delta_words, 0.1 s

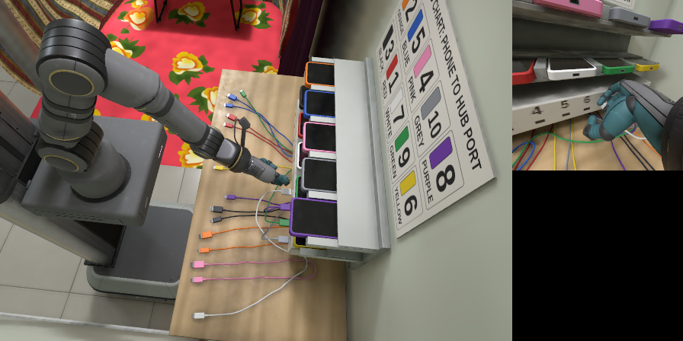R 94 732 376, 57 75 33, 62 -13 -78, 14, tips 14 21 90, 14 58 92, 6 37 62. Base. Camera 832, 4 89 46, 100 -4 0

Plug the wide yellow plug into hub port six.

R left 6 down 1 away 9 tipnear 1 ccw 14 tipright 3 close 1t500500500m500500499 B500500500
